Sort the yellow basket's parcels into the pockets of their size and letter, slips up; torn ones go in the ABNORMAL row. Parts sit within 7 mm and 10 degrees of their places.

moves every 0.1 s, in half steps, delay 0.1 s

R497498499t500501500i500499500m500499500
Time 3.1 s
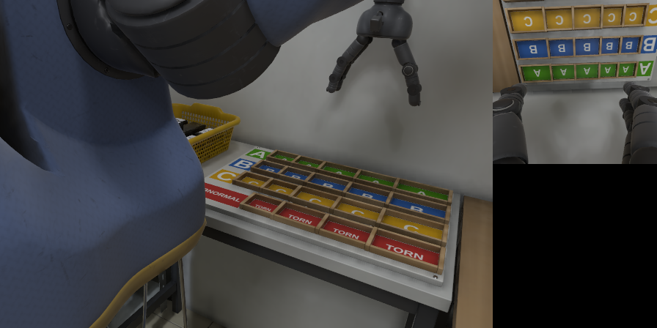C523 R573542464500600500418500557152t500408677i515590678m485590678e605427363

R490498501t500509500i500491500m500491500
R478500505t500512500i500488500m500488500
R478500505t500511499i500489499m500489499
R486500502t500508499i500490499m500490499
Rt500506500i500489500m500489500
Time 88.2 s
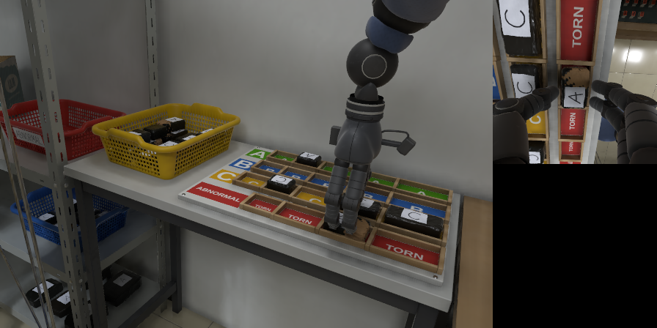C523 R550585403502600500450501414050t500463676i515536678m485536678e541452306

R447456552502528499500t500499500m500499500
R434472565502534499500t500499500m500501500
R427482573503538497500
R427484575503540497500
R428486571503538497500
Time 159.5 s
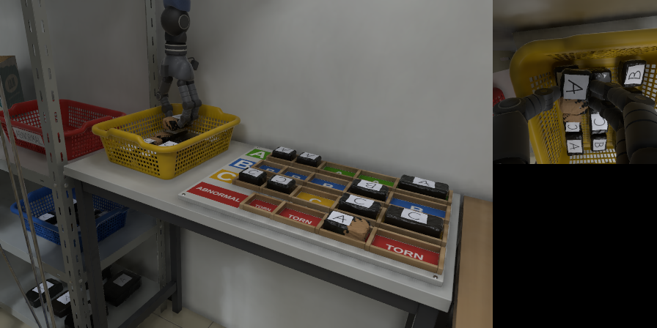C523 R454579523500600501578501437043t500467676i515533678m485533678e523436462

R515422474500522500500
R532442450498532501500e541468451
R549466428498536501500
R558482417500536500500
R561496407498532501500
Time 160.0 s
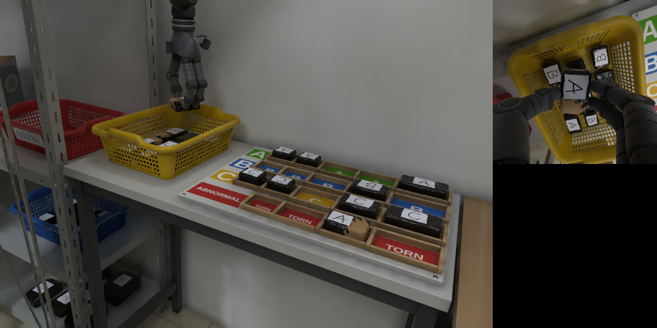C523 R462564512500600501560501420043t500467676i515533678m485533678e533426451

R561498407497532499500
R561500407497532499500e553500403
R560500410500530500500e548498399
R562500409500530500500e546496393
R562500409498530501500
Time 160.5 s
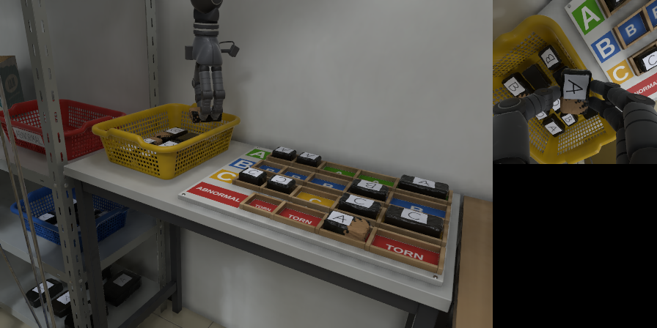C523 R479564488500600501535501406043t500467676i515533678m485533678e547426426

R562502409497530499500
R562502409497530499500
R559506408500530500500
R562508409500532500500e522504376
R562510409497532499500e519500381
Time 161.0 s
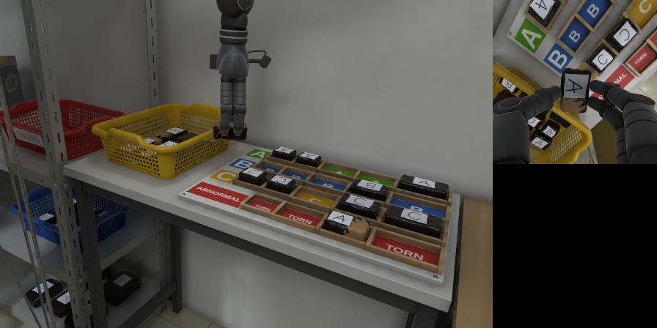C523 R496566464500600501508501400038t500470675i515531677m485530677e557427395

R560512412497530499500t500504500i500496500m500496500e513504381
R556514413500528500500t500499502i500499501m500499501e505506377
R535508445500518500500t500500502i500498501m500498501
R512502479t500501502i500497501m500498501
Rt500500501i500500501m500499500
